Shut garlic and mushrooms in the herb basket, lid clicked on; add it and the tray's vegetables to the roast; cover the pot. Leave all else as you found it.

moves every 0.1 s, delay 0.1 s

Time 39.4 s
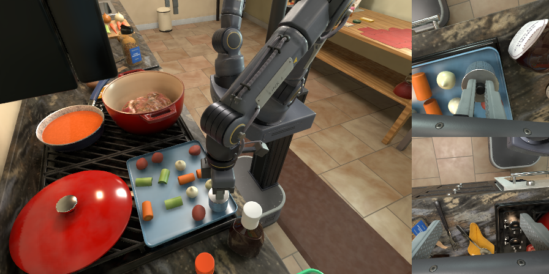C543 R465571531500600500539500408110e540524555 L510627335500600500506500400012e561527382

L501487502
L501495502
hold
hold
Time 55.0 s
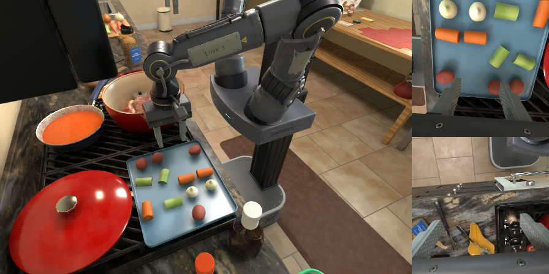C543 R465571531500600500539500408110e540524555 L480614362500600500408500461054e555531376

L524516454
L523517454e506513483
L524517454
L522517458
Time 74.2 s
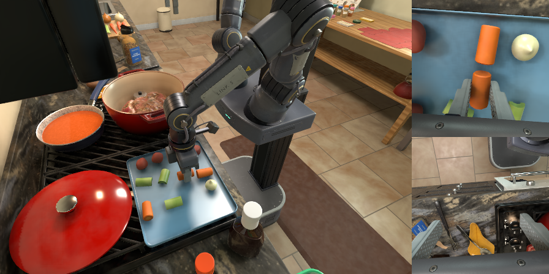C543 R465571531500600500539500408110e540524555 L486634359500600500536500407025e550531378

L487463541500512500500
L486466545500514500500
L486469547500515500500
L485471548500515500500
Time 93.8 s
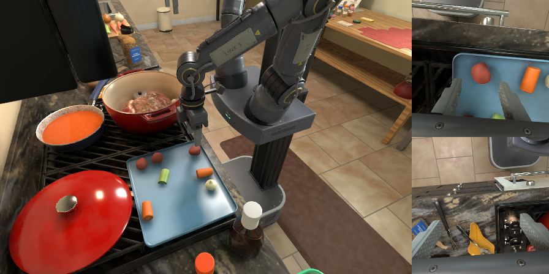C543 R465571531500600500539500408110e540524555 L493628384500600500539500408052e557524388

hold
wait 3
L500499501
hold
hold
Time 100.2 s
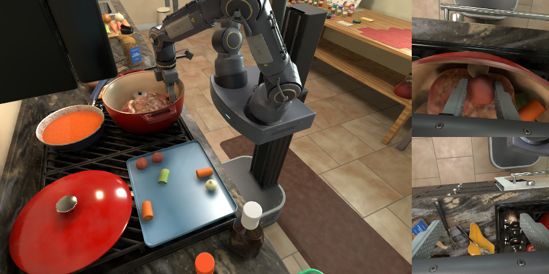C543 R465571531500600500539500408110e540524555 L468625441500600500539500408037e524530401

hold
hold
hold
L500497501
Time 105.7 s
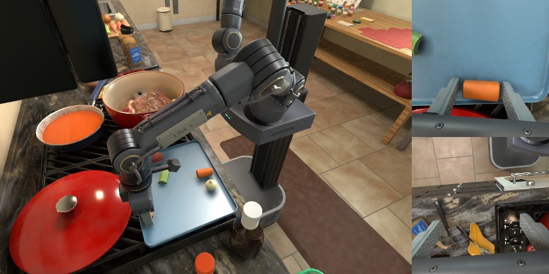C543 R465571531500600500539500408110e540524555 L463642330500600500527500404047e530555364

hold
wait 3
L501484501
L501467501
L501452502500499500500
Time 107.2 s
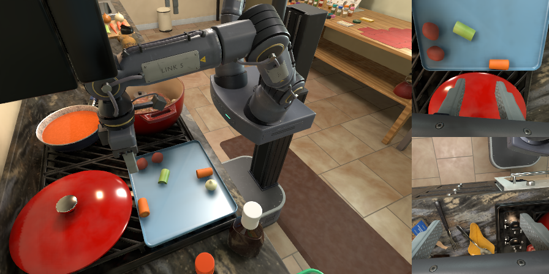C543 R465571531500600500539500408110e540524555 L455607347500600500530500405039e530541375

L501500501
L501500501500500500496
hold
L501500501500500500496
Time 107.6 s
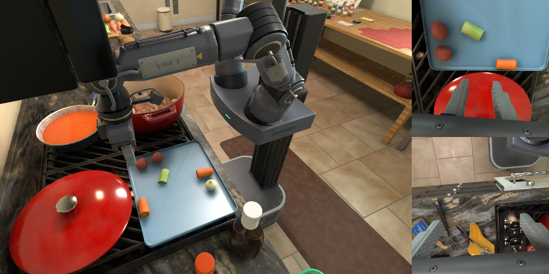C543 R465571531500600500539500408110e540524555 L455608348500600500531500405032e529542375

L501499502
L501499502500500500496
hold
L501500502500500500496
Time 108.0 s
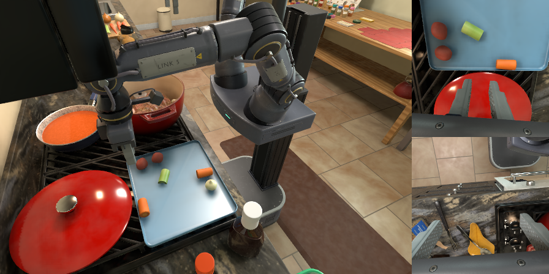C543 R465571531500600500539500408110e540524555 L455607348500600500531500405024e529542375

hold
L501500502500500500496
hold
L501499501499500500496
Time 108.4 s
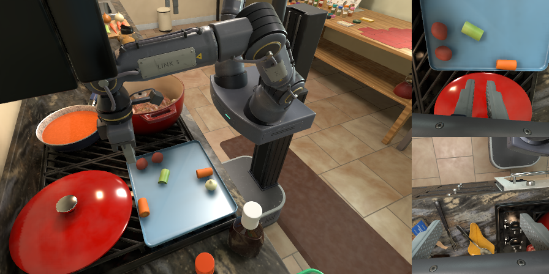C543 R465571531500600500539500408110e540524555 L455608348500600500531500405016e529542375

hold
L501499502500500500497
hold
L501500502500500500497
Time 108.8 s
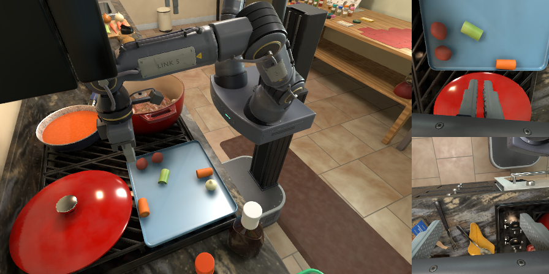C543 R465571531500600500539500408110e540524555 L455607348500600500531500405008e529542375

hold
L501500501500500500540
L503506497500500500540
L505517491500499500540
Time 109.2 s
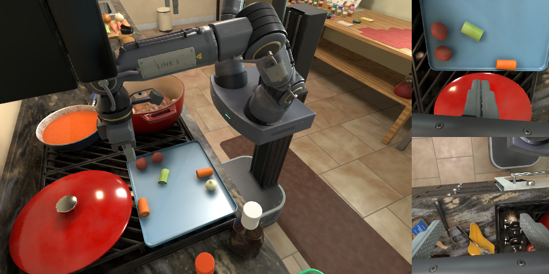C543 R465571531500600500539500408110e540524555 L455608348500600500531500405000e529542375

L508526484500498500540
L509531481500497501540
L509531481499497501540
L509530482499498500539
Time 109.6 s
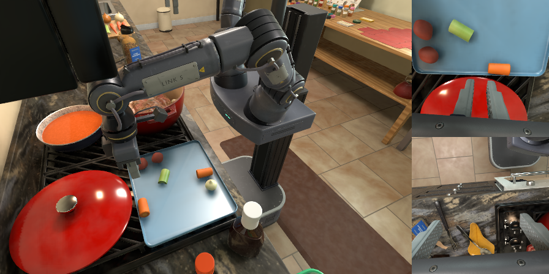C543 R465571531500600500539500408110e540524555 L458619340500600500534500406032e530545371

L507527484500498500500
L507523486
L505514491
hold
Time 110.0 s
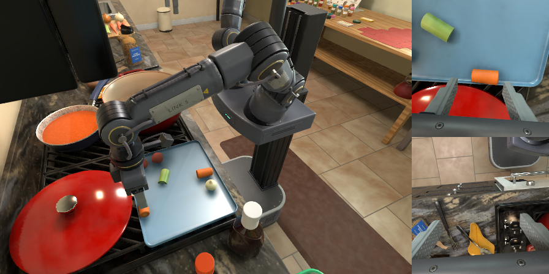C543 R465571531500600500539500408110e540524555 L461630333500600500536500407063e529550368

hold
hold
L500508502
L500517502499501500500
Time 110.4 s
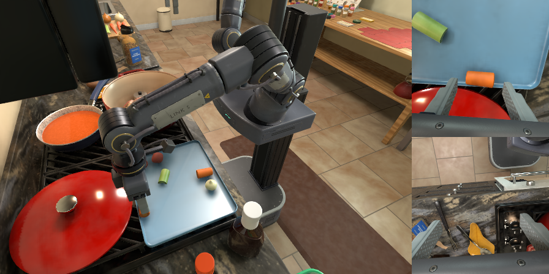C543 R465571531500600500539500408110e540524555 L461630333500600500536500407063e529550367

L500522502
L500519502500501500500
L501517502
L501512501
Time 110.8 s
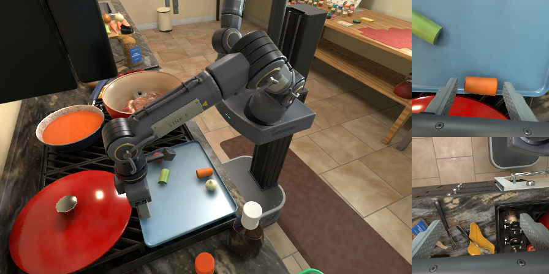C543 R465571531500600500539500408110e540524555 L460639333500600500535500406063e528553366

L501506502
hold
hold
hold
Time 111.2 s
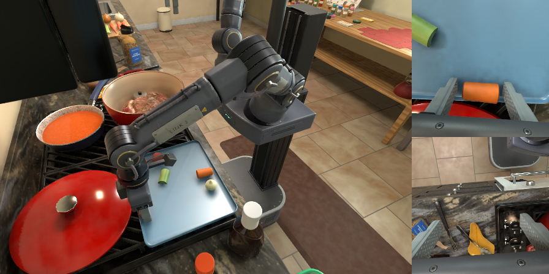C543 R465571531500600500539500408110e540524555 L461641333500600500535500406063e527554366

L501500502500501500479
hold
L501499501500500500500
hold
hold
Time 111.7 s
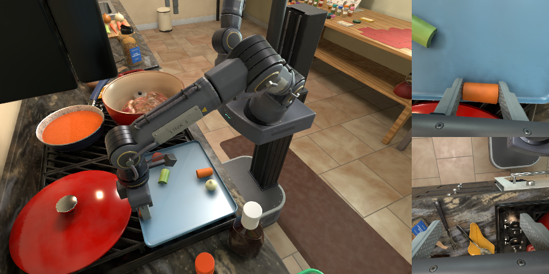C543 R465571531500600500539500408110e540524555 L461641333500600500535500406047e527554366

hold
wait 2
L498487507
L496473513
L491466524499498500500
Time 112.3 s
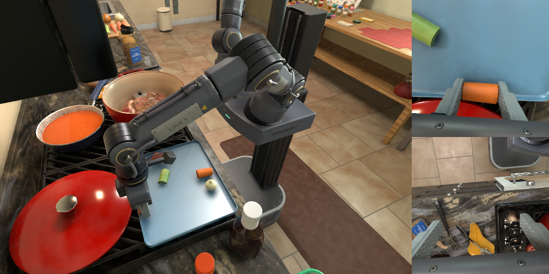C543 R465571531500600500539500408110e540524555 L460636335500600500535500406047e528551367

L487468534500496500500
L483471542500495500500
L482473546500494500500e491492515
L482478549500493500500
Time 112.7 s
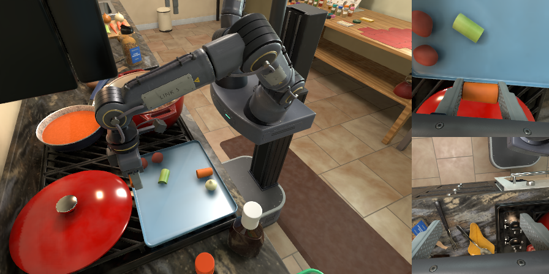C543 R465571531500600500539500408110e540524555 L453624350500600500541500409047e526545374

L481480549500493500500
L480481550500493500500
L480482550500493500500
L480483549500493500500
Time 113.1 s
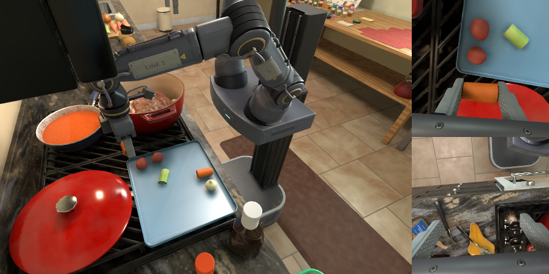C543 R465571531500600500539500408110e540524555 L445616370500600499550499414047e522541383

L480482549500493500500
L481482549501494500500
L480483551501494500500
L480486551500495501500
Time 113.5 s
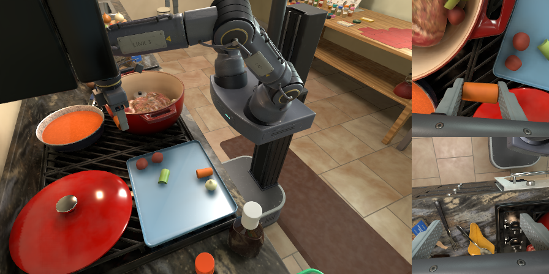C543 R465571531500600500539500408110e540524555 L437609390500600500558500419047e515541392

L480491550500495500500
L481501549500497500500
L482513546
L486527538e479518512
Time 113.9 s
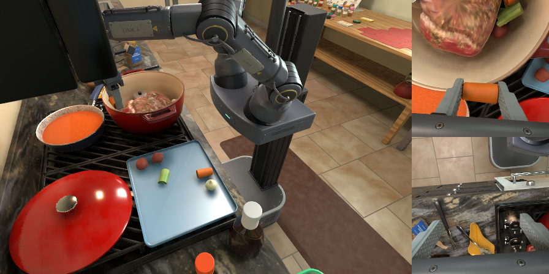C543 R465571531500600500539500408110e540524555 L428609410501600500562499421047e507544403

L490536527
L495537515
L498534509
L499529504
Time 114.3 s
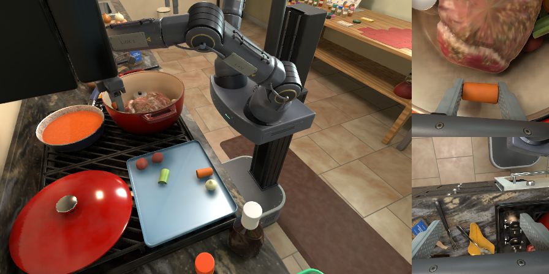C543 R465571531500600500539500408110e540524555 L425624418500600500562500421047e501549405

L500524502
L501513501
hold
hold
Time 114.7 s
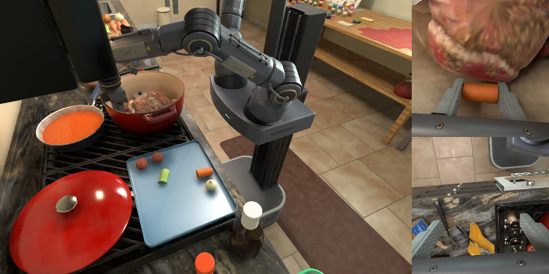C543 R465571531500600500539500408110e540524555 L425630418500600500562500421047e500551404

hold
L501500502500500500510
hold
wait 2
L501498501
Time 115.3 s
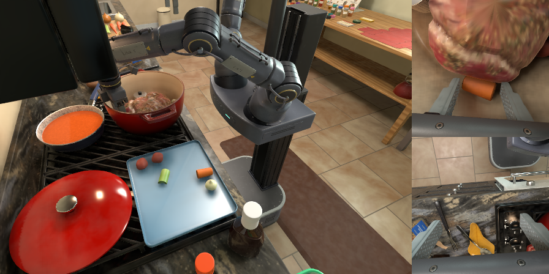C543 R465571531500600500539500408110e540524555 L425630418500600500562500421057e500551404

L501486501
L501472501
L502460500
L505456495500501500500
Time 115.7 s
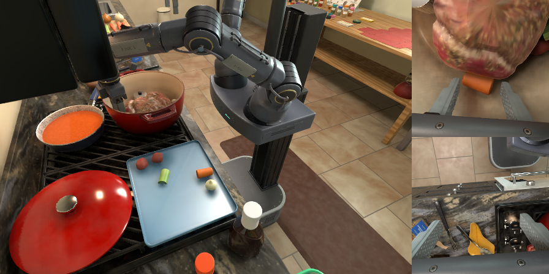C543 R465571531500600500539500408110e540524555 L425623418500600500562500421057e502548405

L511459483500502500500
L518470471500502500500
L524483460500502500500
L527496457
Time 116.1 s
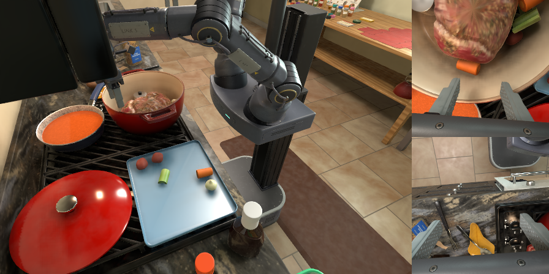C543 R465571531500600500539500408110e540524555 L430608409500600500560500420057e510541400

L527502456499502500500
L527503455
L527503456500502500500e520498475
L527504455
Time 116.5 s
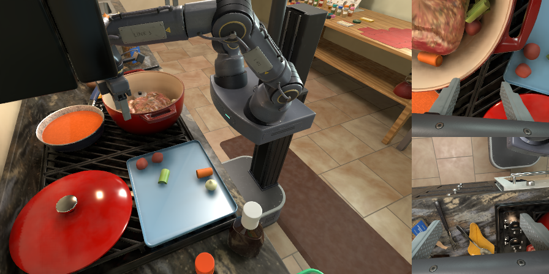C543 R465571531500600500539500408110e540524555 L441608390500600500558500418057e521537390

L525512459500502499500
L522521464
L516530475499502500500
L509534486
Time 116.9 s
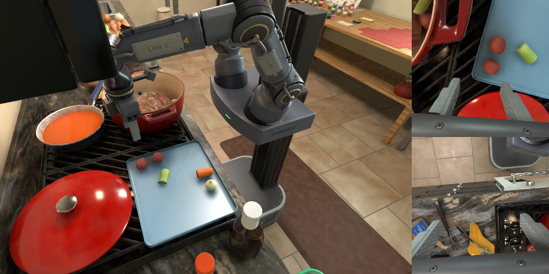C543 R465571531500600500539500408110e540524555 L450615373500600500556500417057e527538383

L504534496
L502530500
L501517502500500500500
hold
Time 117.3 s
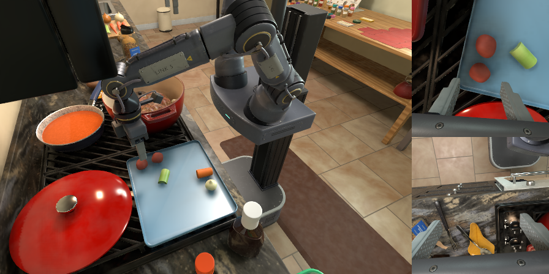C543 R465571531500600500539500408110e540524555 L452628370500600500555500416057e525540381

hold
hold
L500508502
L500516502
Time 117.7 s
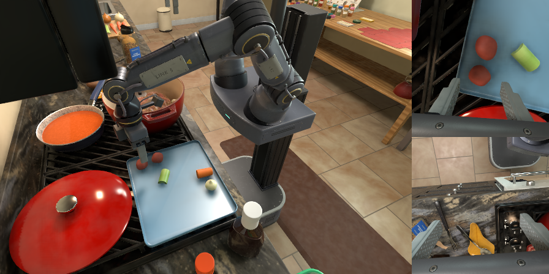C543 R465571531500600500539500408110e540524555 L452630370500600500555500416057e525541381

L500521502
L500519502
L501517502
L501512502
